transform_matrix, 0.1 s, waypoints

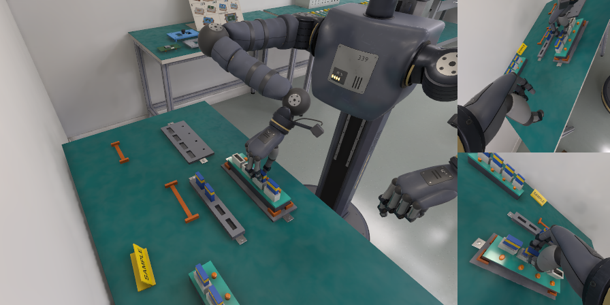R 465 -12 83, 4 1 -100, 99 -15 3, 6, tips 15 36 124, 24 57 125, 6 57 125, -10 43 56, -22 42 51. L 410 317 183, -1 1 -100, -74 67 1, 27, tips 15 -18 124, 15 -76 125, 7 -43 74, -10 -40 66, -21 -39 59. Base. Camera 919 356 646, -51 -57 -64, -75 66 1
right matrix: 0.147 0.988 0.036 0.465 0.989 -0.148 0.010 -0.012 0.015 0.034 -0.999 0.083; gripper: 0.006; thumb: 0.015 0.036 0.124; index: 0.024 0.057 0.125; middle: 0.006 0.057 0.125; ring: -0.010 0.043 0.056; little: -0.022 0.042 0.051
left matrix: -0.674 -0.738 -0.010 0.410 -0.738 0.674 0.011 0.317 -0.002 0.015 -1.000 0.183; gripper: 0.027; thumb: 0.015 -0.018 0.124; index: 0.015 -0.076 0.125; middle: 0.007 -0.043 0.074; ring: -0.010 -0.040 0.066; little: -0.021 -0.039 0.059
base: 0.000 0.000 0.000

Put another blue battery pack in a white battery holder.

right matrix: 0.147 0.988 0.035 0.465 0.989 -0.148 0.010 -0.012 0.015 0.033 -0.999 0.084; thumb: 0.015 0.035 0.124; index: 0.024 0.058 0.125; middle: 0.006 0.058 0.125; ring: -0.010 0.042 0.057; little: -0.021 0.041 0.052
left matrix: -0.679 -0.734 -0.006 0.410 -0.734 0.679 0.013 0.316 -0.006 0.014 -1.000 0.183; little: -0.022 -0.039 0.060
base: 0.000 0.000 -0.001
